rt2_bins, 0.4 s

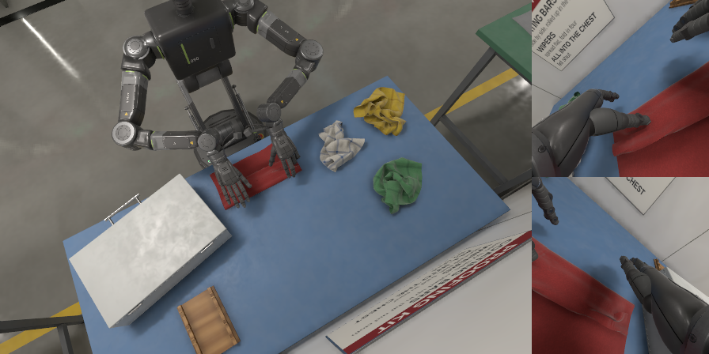R 594 -123 912, 15 0 -99, 99 1 15, 29, tips 55 104 74, 27 143 96, 4 153 102, -17 145 98, -40 123 85. L 596 86 911, 13 0 -99, -99 -1 -13, 74, tips 61 -29 120, 24 -115 120, 6 -120 123, -12 -53 103, -32 -58 98. Base. Camera 1054 -152 2019, -36 12 -92, 46 88 -6

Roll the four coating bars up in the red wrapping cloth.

0 128 128 128 128 128 128 178 128 128 128 128 128 128 128 128 128 128 128 128 128 128 128 128 128 128 128 128 128 0 118 135 126 128 130 128 128 132 128 128 129 120 130 128 116 128 128 128
